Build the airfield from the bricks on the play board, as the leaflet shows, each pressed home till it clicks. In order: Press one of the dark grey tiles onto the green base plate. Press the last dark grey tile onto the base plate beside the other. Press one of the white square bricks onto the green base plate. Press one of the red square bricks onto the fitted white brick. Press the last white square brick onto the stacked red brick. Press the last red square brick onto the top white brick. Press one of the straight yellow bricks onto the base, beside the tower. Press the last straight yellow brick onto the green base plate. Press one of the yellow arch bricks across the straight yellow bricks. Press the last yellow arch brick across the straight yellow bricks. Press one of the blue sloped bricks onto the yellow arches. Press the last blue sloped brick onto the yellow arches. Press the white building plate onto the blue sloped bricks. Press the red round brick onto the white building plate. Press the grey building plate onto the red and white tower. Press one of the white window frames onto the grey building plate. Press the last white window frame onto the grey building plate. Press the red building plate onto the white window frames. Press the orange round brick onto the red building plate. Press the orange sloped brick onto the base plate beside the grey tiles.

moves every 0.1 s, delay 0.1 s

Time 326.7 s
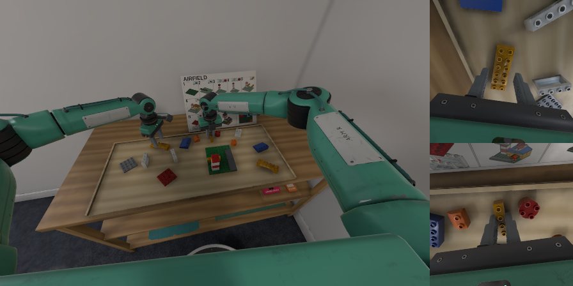C547 R495643390500600500595500530015e568561336 L431634375500600500476500403045e373562303

R501481493500515500500
R502477489500526500500e505483499
R502481485500535500500
R502487483499541500500
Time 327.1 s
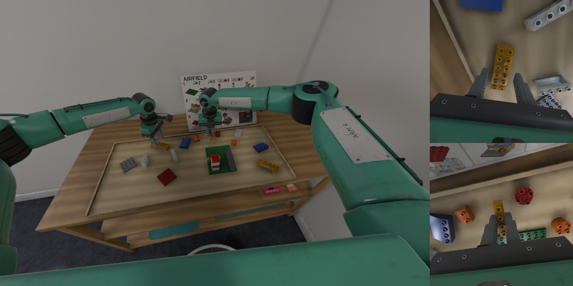C547 R495636387500600500600500508015e570555336 L431634375500600500476500403045e373562303

R502494482499544500500
R502498482500545500500
R502499482500545500500
R502500482500544501500e504492499
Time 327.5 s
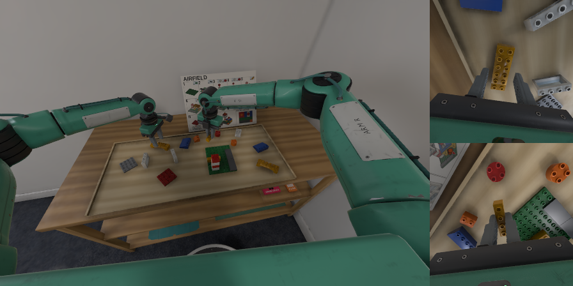C547 R495633381500600500588500453015e574550335 L431634375500600500476500403045e373562303

R502504483500543501500
R502507484500540500500
R502509488499530500500
R501509493500519500500
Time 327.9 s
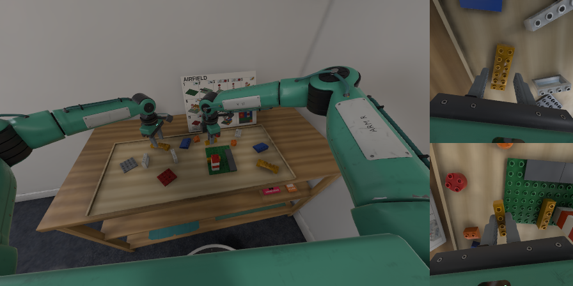C547 R496635373500600500534500406015e576547335 L431635375500600500476500403045e373562303

R501506496500509500500
R501501498500503500500
hold
hold
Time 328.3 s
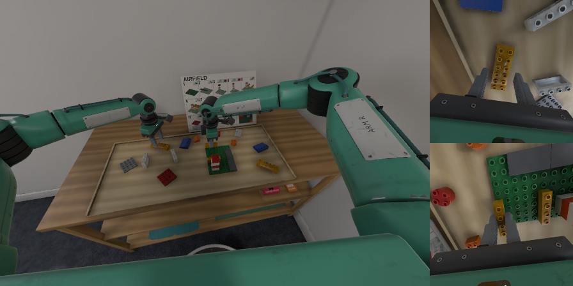C547 R496638371500600500516500401015e576548335 L431635375500600500476500403045e373562303

R501503499
R502508499
R502508499
R501505499
